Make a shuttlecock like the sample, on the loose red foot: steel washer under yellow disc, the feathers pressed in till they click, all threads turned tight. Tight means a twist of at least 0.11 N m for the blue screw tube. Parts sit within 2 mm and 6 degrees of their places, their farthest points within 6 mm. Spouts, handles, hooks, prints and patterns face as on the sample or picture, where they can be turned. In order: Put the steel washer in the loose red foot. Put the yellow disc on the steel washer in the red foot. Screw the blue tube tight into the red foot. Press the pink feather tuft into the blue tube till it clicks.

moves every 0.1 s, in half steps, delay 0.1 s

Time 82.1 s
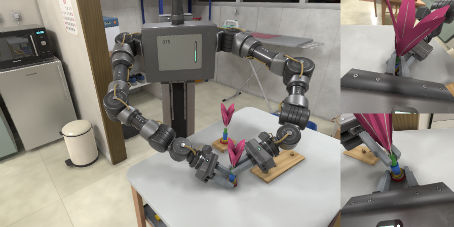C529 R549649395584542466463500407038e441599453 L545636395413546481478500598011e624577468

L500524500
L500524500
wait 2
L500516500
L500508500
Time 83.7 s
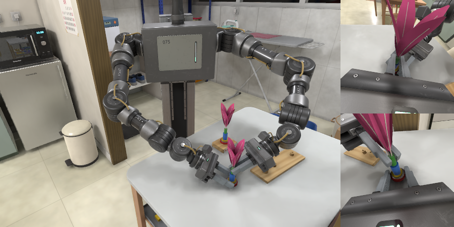C529 R549649395584542466463500407038e441599453 L545636395414547481478500598019e624576468

L500502500
hold
hold
hold
R500498500500500500524 L510498503
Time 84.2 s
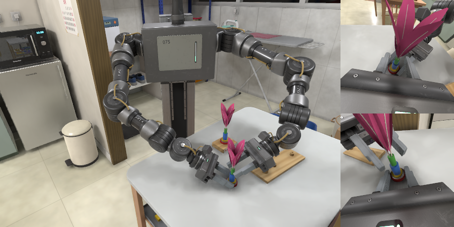C529 R549649395584542466463500407038e441599453 L545636395414547481478500598041e624576468

L520494506
R498498502 L533486509
R492496505 L545478512
R473490512 L551472512
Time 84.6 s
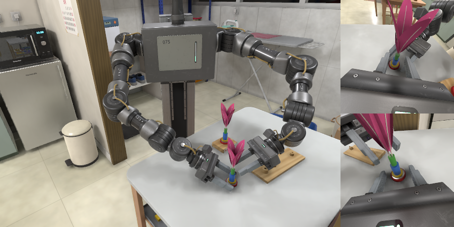C529 R548648395584542466463500407062e440599452 L552633397414547480478500598041e629574471

R452480518 L551468512
R434466523 L545468512
R428456526 L539470511
R440458523 L530476506
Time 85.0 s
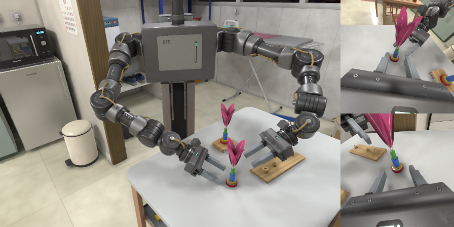C529 R535642400584542466462500407062e424596453 L562627399414547480478500598041e635569475

R461468517 L518486503
R481484509 L510494501
hold
R500500500
